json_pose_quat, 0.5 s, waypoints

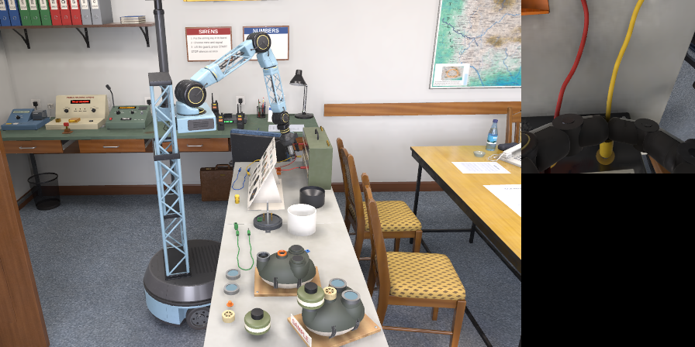R 695 133 71, 33 3 -94, 25 96 12, 0, tips 0 -11 159, 30 95 176, 0 8 161, -30 95 176. Camera -158 -2461 1024, 22 90 -36, 97 -24 -2
{"arm": {"position": [0.695, 0.133, 0.071], "rotation": [0.165, 0.134, 0.977, 0.038], "gripper": 0.000, "thumb": [0.000, -0.011, 0.159], "index": [0.030, 0.095, 0.176], "middle": [0.000, 0.008, 0.161], "ring": [-0.030, 0.095, 0.176]}}

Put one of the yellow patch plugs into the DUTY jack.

{"arm": {"position": [0.718, 0.129, 0.072], "rotation": [0.167, 0.133, 0.976, 0.038], "thumb": [0.000, 0.010, 0.144], "middle": [0.000, -0.024, 0.136], "ring": [-0.030, 0.096, 0.176]}}
